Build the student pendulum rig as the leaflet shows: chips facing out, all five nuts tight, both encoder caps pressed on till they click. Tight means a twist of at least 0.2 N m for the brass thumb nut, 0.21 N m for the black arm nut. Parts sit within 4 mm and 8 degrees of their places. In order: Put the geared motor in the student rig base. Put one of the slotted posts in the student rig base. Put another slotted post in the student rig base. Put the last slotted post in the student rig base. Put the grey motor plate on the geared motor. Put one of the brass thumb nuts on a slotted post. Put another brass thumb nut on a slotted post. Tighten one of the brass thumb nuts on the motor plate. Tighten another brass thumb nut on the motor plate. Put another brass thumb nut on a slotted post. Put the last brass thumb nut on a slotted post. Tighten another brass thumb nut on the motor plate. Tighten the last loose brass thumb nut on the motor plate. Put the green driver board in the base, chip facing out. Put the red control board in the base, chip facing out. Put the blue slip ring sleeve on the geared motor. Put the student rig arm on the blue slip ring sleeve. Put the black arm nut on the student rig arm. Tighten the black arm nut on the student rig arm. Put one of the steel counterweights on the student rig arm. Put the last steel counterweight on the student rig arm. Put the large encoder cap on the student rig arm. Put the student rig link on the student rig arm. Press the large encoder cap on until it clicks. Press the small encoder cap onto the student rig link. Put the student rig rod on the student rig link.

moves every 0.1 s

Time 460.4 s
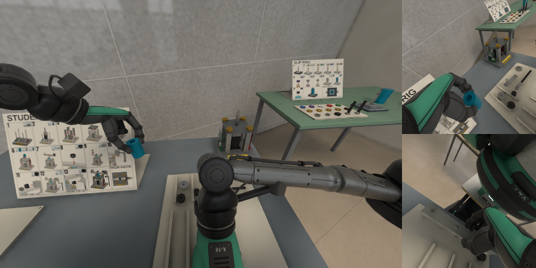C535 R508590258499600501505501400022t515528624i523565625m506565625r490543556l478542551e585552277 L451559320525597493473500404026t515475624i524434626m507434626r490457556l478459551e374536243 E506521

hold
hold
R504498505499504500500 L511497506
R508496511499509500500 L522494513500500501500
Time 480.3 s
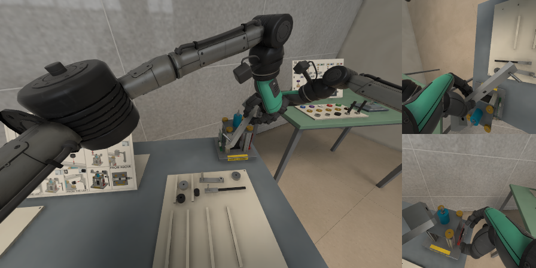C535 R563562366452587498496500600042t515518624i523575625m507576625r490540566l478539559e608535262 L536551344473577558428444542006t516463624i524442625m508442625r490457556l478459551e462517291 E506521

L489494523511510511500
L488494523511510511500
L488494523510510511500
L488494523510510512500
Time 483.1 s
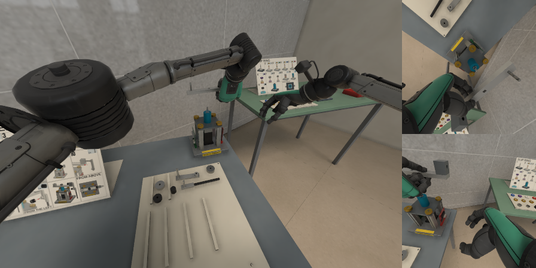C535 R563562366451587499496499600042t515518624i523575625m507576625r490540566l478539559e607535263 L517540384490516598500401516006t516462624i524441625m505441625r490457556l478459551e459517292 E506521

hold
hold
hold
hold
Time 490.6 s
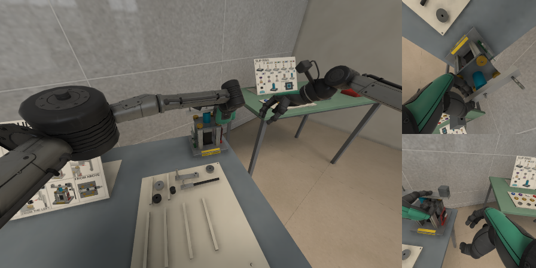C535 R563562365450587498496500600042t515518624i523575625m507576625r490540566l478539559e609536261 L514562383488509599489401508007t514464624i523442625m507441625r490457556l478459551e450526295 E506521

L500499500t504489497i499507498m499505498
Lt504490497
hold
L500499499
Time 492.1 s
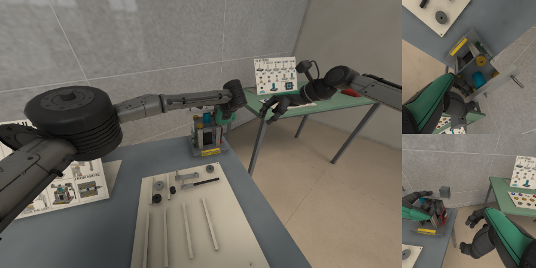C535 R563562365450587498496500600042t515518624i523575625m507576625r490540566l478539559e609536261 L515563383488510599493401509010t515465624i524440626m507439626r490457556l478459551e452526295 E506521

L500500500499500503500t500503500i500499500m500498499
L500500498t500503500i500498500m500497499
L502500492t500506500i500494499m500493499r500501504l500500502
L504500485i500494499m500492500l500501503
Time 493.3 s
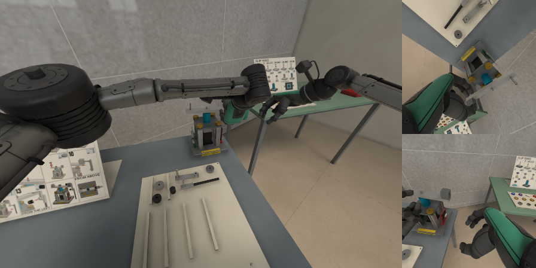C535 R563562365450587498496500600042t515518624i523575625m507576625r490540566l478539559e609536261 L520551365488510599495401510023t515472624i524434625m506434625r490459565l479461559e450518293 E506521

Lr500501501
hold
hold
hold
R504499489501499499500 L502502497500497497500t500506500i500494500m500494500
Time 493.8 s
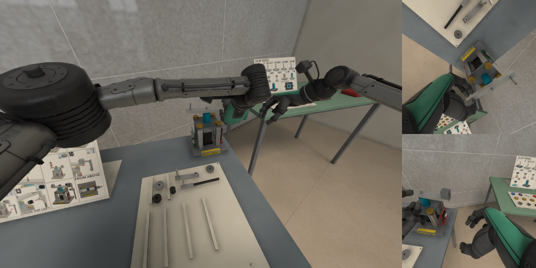C535 R563562364450587498496500600042t515518624i523575625m507576625r490540566l478539559e609536261 L520552365487510599494401510023t515473624i524434625m506434625r490460566l479461559e450518293 E506521

R508498478501499497500 L505505496499494494500t500511500i500489500m500488500
R512497467500500496500 L507507493498490491500t500511500i500489500
R515496460500500495500 L508508492498488489500i500494500
R516496455500499494500 L509510492498487487500
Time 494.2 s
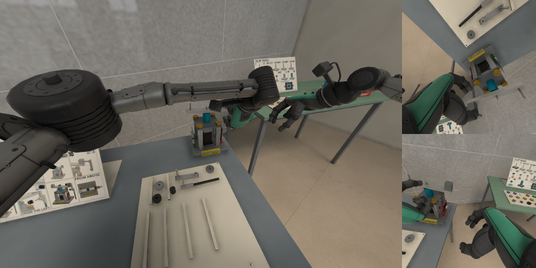C535 R568561350456590499495499600042t515518624i523575625m507576625r490540566l478539559e617535250 L522555362474515595479403510046t515484624i524423625m506422625r490460566l479461559e454520293 E506521

R517495453500499494500 L509510492498486487500
R517495453500499494500 L509510492498486487500
R517496453500499494500 L509509492498486487500
R517496453500499494500 L509510492497486487500
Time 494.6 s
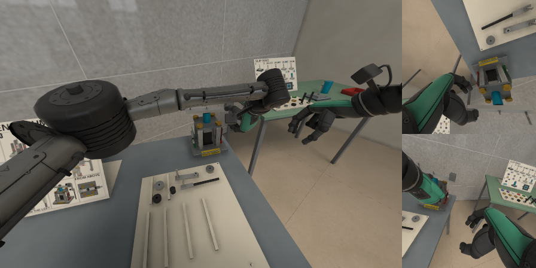C535 R576560330464593500495498600042t515518624i523575625m507576625r490540566l478539559e625535232 L525560358459525588459409506047t515485624i524423625m506422625r490460566l479461559e459523293 E506521

R517496453500499494500 L509510492497487487500
R516497454500499494500 L509509492498487487500
R515497457499499494500 L508510492498486488500
R513497464499499495500 L508510493498486487500
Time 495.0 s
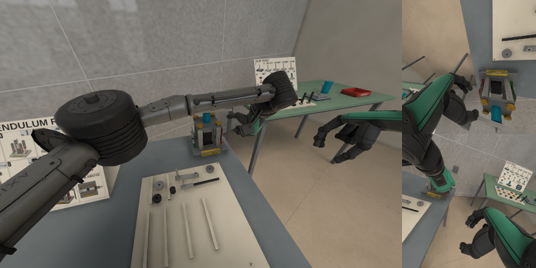C535 R583559312473596500494498600042t515518624i523575625m507576625r490540566l478539559e628535213 L529565355447537577442418499047t515485624i524423625m506422625r490460566l479461559e463527293 E506521

R510497473499499496500 L508510493498487487500
R505498485 L508509493498487487500
R502499495 L508509493497486487500
L508510493497486487500e504504499
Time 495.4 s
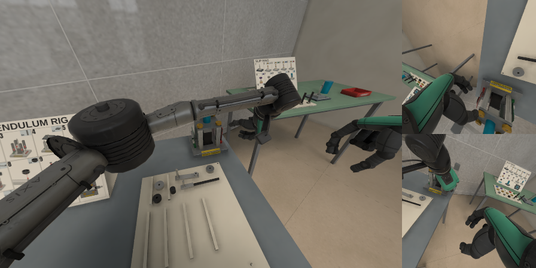C535 R585558306475597499494499600042t515518624i523575625m507576625r490540566l478539559e628534206 L532569351441550564429431489047t515485624i524423625m506422625r490460566l479461559e466530293 E506521

R500500500 L508510493498487487500
L507509493498487487500
L507509493497486487500
L507509493498486488500
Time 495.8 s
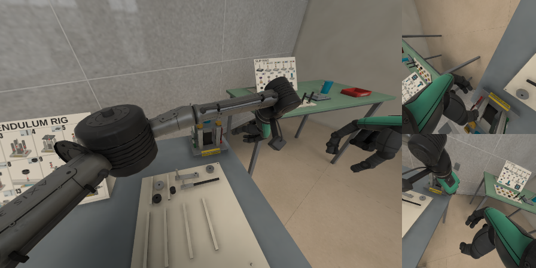C535 R585558306475597499494499600042t515518624i523575625m507576625r490540566l478539559e628534206 L535574348440563550421445475047t515485624i524423625m506422625r490460566l479461559e467533292 E506521

L507510493498486488500
L507510493498487487500e497504501
L506509493498487487500e496498502
L506509492497486487500e494499501
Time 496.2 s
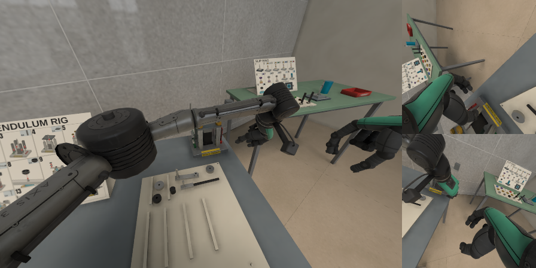C535 R585558306475597499493500600042t515518624i523575625m507576625r490540566l478539559e628534206 L538579344444575536418459460047t515485624i524423625m506422625r490460566l479461559e466534293 E506521

L507510492497486487500
L507510493498486487500
L506510493498486487500
L506510493497486487500
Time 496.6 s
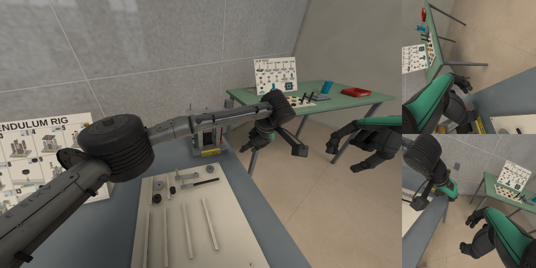C535 R585558306475597499493499600042t515518624i523575625m507576625r490540566l478539559e628534206 L542584341454586522422473444047t515485624i524423625m506422625r490460566l479461559e464537293 E506521

L506509493497487487500e493505502
L506510492498487487500e492504502
L505510493498486487500
L505510492497486487500
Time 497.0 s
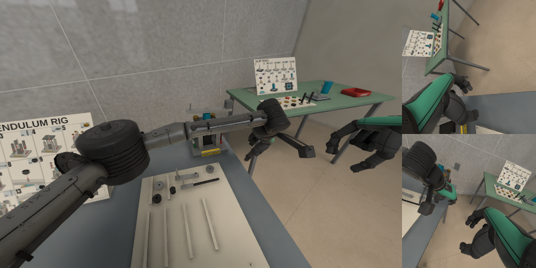C535 R585558306475597499493499600042t515518624i523575625m507576625r490540566l478539559e628534206 L545589337468594511430485430047t515485624i524423625m506422625r490460566l479461559e461540294 E506521

L505511492497486487500
L505511493498486487500
L506511492498486487500
L506510492498487488500
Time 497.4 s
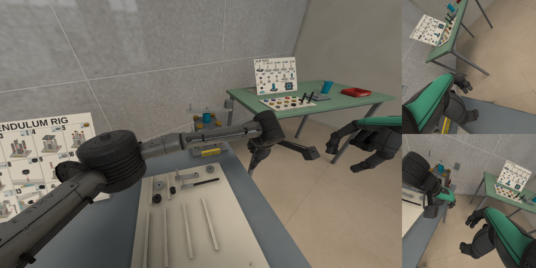C535 R585558306475597499493500600042t515518624i523575625m507576625r490540566l478539559e628534206 L548593333485599503444494417047t515485624i524423625m506422625r490460566l479461559e457546294 E506521

L505509493498487488500
L504508494498489490500
L503507495498492492500
L502504497499496496500
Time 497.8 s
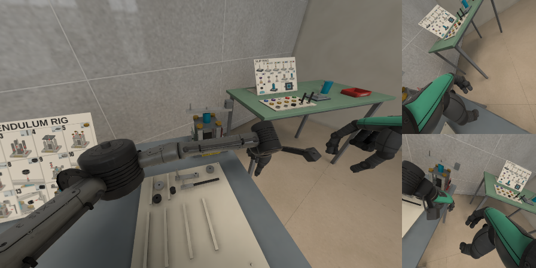C535 R585558306475597499493499600042t515518624i523575625m507576625r490540566l478539559e628534206 L550597331498600499456499410047t515485624i524423625m506422625r490460566l479461559e455551294 E506521

hold
hold
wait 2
B500501501
B500509511
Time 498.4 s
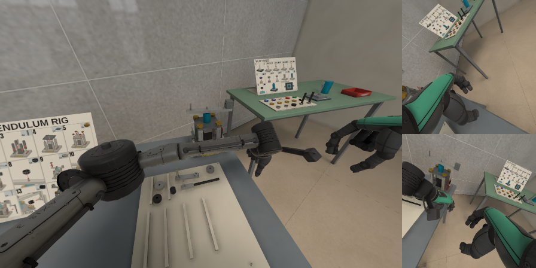C535 R585558306475597499494499600042t515518624i523575625m507576625r490540566l478539559e628534206 L550597331498600499456499410047t515485624i524423625m506422625r490460566l479461559e455551294 E506521

B499522528
B498534544
B498540552
B499538549
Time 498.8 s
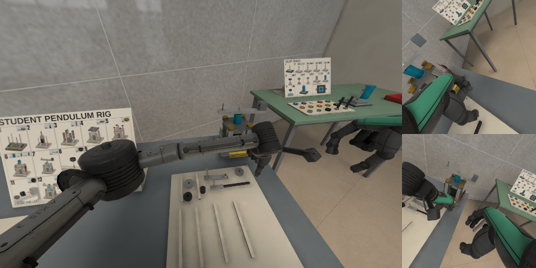C535 R585558306475597499493500600042t515518624i523575625m507576625r490540566l478539559e631534203 L550597331498600499456499410047t515485624i524423625m506422625r490460566l479461559e460551294 E506521

B499528537
B499514519
hold
L504500498
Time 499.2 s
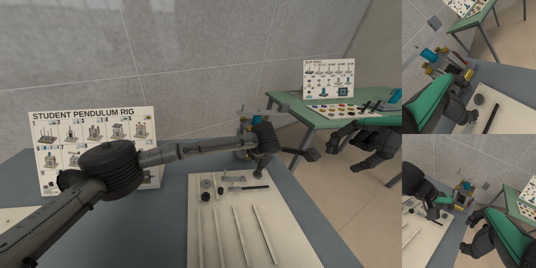C535 R585558306475597499494499600042t515518624i523575625m507576625r490540566l478539559e627535206 L550597331498600499456499410047t515485624i524423625m506422625r490460566l479461559e455551294 E506521

hold
hold
hold
hold
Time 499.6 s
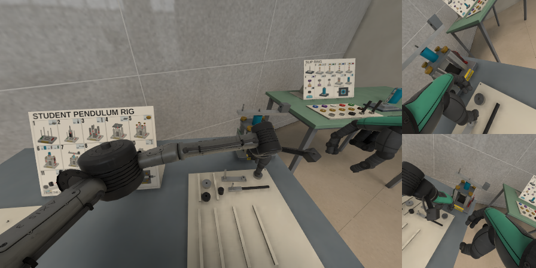C535 R585558306475597499493500600042t515518624i523575625m507576625r490540566l478539559e628534206 L550597331498600499456499410047t515485624i524423625m506422625r490460566l479461559e456551294 E506521

hold
hold
hold
hold
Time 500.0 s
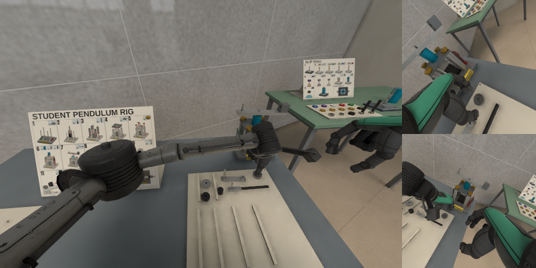C535 R585558306475597499493499600042t515518624i523575625m507576625r490540566l478539559e628534206 L550597331498600499456499410047t515485624i524423625m506422625r490460566l479461559e455551294 E506521

L501492500500500499500
R500499500499499501500 L503487501
L503493502501500499500
L502503501501500499500
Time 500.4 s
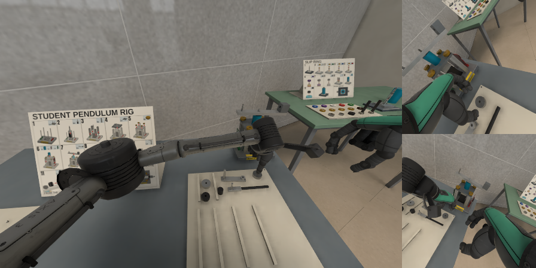C535 R585558306474597498493500600042t515518624i523575625m507576625r490540566l478539559e628534206 L551594331500600500456500410047t515485624i524423625m506422625r490460566l479461559e456550294 E506521

hold
hold
hold
L500508500
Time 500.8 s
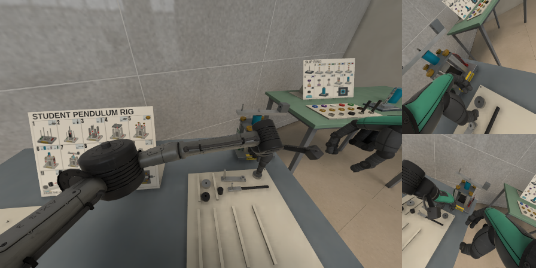C535 R585558306474597498493500600042t515518624i523575625m507576625r490540566l478539559e628534206 L551595331500600500456500410047t515485624i524423625m506422625r490460566l479461559e456551294 E506521

L501517500499500500500
L501523500
L501523500
L501521499
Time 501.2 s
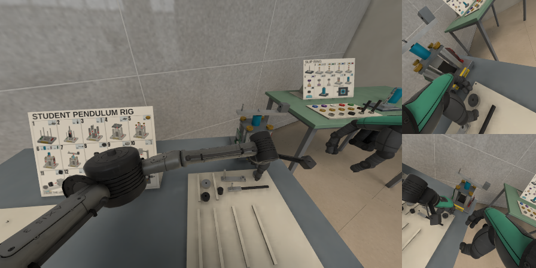C535 R585558306474597498493500600042t515518624i523575625m507576625r490540566l478539559e628534206 L552605331500600499456499410047t515485624i524423625m506422625r490460566l479461559e456555293 E506521

L500516499
L500509499
hold
Lt500494500i500505500m500504500
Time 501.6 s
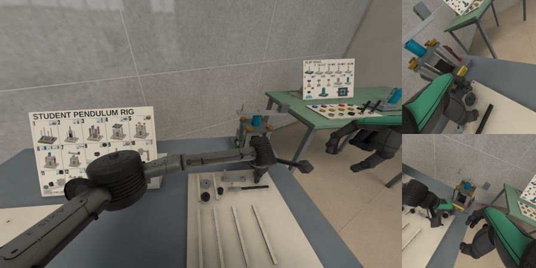C535 R585558306474597498493500600042t515518624i523575625m507576625r490540566l478539559e628535207 L552607331500600499456500410047t515485624i524423625m506422625r490460566l479461559e456557292 E506521

hold
Li500505500m500504500
Li500505500m500504500
Lt501495500i500505500m500504500
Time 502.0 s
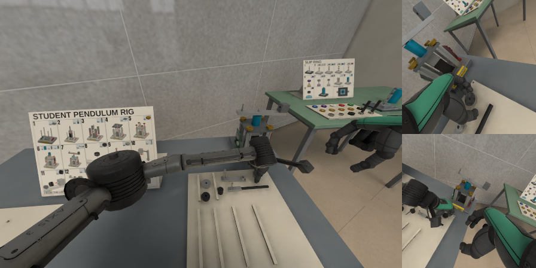C535 R585558306474597498493500600042t515518624i523575625m507576625r490540566l478539559e628535207 L552607331500600499456499410040t514483625i524428626m506428625r490460566l479461559e456557292 E506521

R500500501 Lt501495500i500506500m500504500
L499501501t501494500i500506500m500504500
L499496501i500506500m500505500e499495502
L500490500t500494500i500506500m500505500e499492502
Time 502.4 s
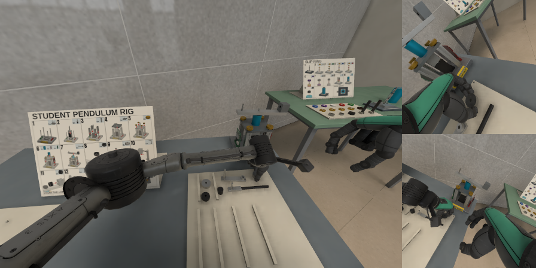C535 R585558306474597498493500600042t515518624i523575625m507576625r490540566l478539559e628534206 L552606331500600499456499410029t515478625i524435626m506433625r490460566l479461559e456556292 E506521

L500482500t500495500i500506500m500505500
L500477500t500500499i500507500m500499500
L500477500t500502500i500506500m500498500
L500482500i500507499
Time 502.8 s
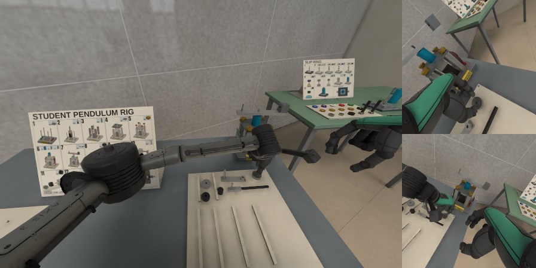C535 R585558306474597498493500600042t515518624i523575625m507576625r490540566l478539559e628535207 L552598331500600499456500410023t515477624i524442626m506434625r490460566l479461559e456553293 E506521

L500491500t500501500i500507499
Li500506500
Lt501491498i499502499m500503499
Lt500496500i499502500m500502500
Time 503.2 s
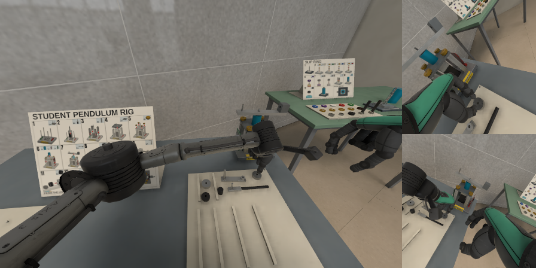C535 R585558306474597498493500600042t515518624i523575625m507576625r490540566l478539559e628534207 L552596331500600499456499410016t515473624i524449625m506435625r490460566l479461559e456552293 E506521

Lt500495500m500504500
Lt500497501m500504501
Lt500496500m500504500
Lt500495500m500505500
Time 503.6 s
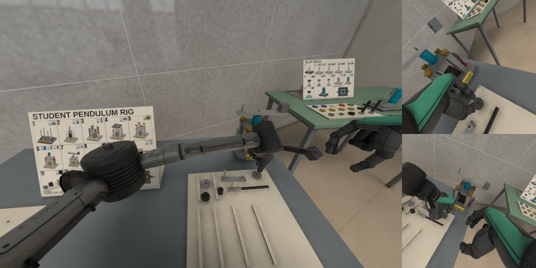C535 R585558306474597498493500600042t515518624i523575625m507576625r490540566l478539559e628534207 L552596331500600499456499410009t515469624i523449626m506440625r490460566l479461559e456552293 E506521

Lt500495500m500505500
Lt500495500m500505500
Lt500495500m500505500
R498500500501498500500 L493497499t500495500m500505500
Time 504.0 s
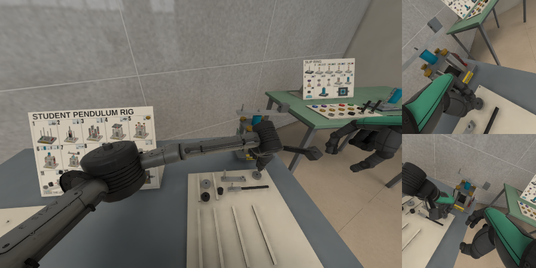C535 R585558306474597498492500600042t515518624i523575625m507576625r490540566l478539559e628534207 L552596331500600499456499410000t515463624i523449626m506446625r490460566l479461559e456552293 E506521

R496502500501494500500 L482493498499499499500t500496500m500504500
R493503499502489500500 L468488497499498497500t500496500m500503500e466498504
R490504499502485500500 L457484495499498497500t500497499i500502499m500502499e454497503
R488505500502483501500 L451482495498498497500t501490496i499506497m499505497r500500498l500500499e449497499
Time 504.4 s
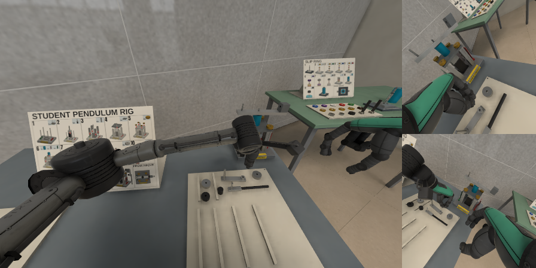C535 R582560306475597496475498597042t515518624i523575625m507576625r490540566l478539559e628534207 L537591330504600499458500409000t515460624i524450625m506449625r490460566l479461559e443551294 E506521

R487505500502482501500 L448482495498498497500t501483493i498509496m499509495r500500497l500500497e448497494
R488505499503482500500 L447481494498497496500t502481492i497509496m499509495r500500497e447496490
R488506499503481500500 L447481493498497497500r500500497l501500497
R488506499503481501500 L447481494498498497500t502483493r500500497l501499498
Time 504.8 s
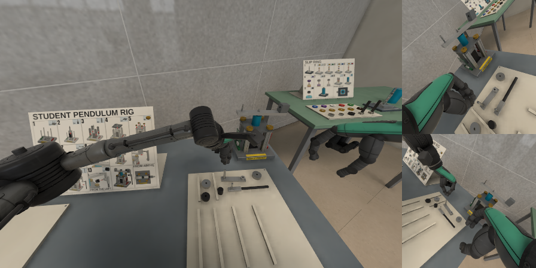C535 R576563306476597493450494586042t515518624i523575625m507576625r490540566l478539559e628535212 L516583327509599497462501407000t515457623i523450625m506452624r490460562l479461556e421550291 E506521

R488505500502481501500 L447481495498498497500r500500497l501499498
R488506499502482500500 L447481495498497497500r500499497l500500498
R488506499502482500500 L447481494497497497500r500499497l500500498e455490472
R488505499503482501500 L447481494497498497500l500500498e455488467
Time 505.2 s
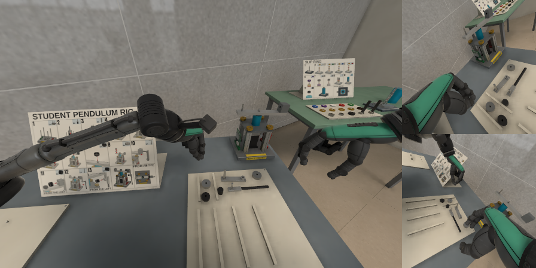C535 R571565306479597490429492569042t515518624i523575625m507576625r490540566l478539559e628536217 L494575325515599495466500406000t515457623i523450625m506451624r490459558l479460553e400548280 E506521

R488505500503481501500 L447481494498498497500r500499498l500499498e457488463
R488506500503481500500 L447481494498498496500e461488459
R488506499502482500500 L447480495498497496500r500499499l500499499e464487456
R488505499502482500500 L447480495498497497500r499499499l500499499
